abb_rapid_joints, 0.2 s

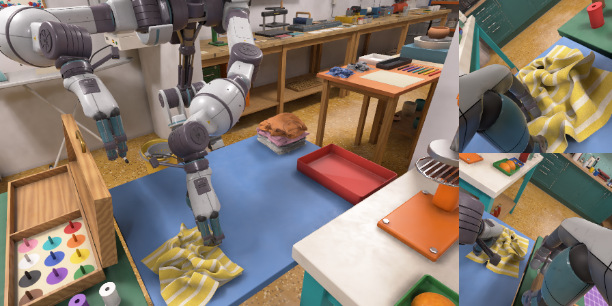R joints 126 87 -105 108 75 -55 28, 657 -537 267, 0 1 -100, 100 -2 0, 38, tips 22 29 153, 30 87 154, 6 88 154. L joints 90 -23 -88 36 36 -60 65, 808 -400 20, -1 0 -100, -99 13 1, 31, tips 21 -32 153, 30 -83 154, 6 -83 154. Torso joints 486. Base. Camera 1302 -621 585, -73 46 -51, 55 83 -5
T_ROB_R: MoveAbsJ [126.2,86.9,-105.1,108.5,75.0,-54.9,27.7], vmax, fine, tool0;
T_ROB_R: g_MoveTo 38.2;
T_ROB_R: Set_thumb [21.7,28.7,153.3];
T_ROB_R: Set_index [29.6,86.9,154.5];
T_ROB_R: Set_middle [5.7,87.5,154.2];
T_ROB_L: MoveAbsJ [90.2,-22.7,-88.3,36.1,36.4,-60.3,64.8], vmax, fine, tool0;
T_ROB_L: g_MoveTo 30.8;
T_ROB_L: Set_thumb [21.3,-31.9,153.3];
T_ROB_L: Set_index [29.5,-83.5,154.2];
T_ROB_L: Set_middle [5.8,-82.9,153.9];
Set_torso [486.2];
Set_base [0.0,0.0,0.0];

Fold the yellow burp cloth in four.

T_ROB_R: MoveAbsJ [126.2,86.9,-105.1,108.3,75.1,-54.9,27.6], vmax, fine, tool0;
T_ROB_R: g_MoveTo 38.4;
T_ROB_R: Set_thumb [21.6,28.9,153.3];
T_ROB_R: Set_middle [5.7,88.3,154.3];
T_ROB_L: MoveAbsJ [90.1,-22.7,-88.4,35.9,36.5,-60.2,64.7], vmax, fine, tool0;
T_ROB_L: g_MoveTo 20.8;
T_ROB_L: Set_thumb [22.3,-42.9,151.3];
T_ROB_L: Set_index [29.5,-78.5,153.2];
T_ROB_L: Set_middle [5.8,-81.4,154.7];
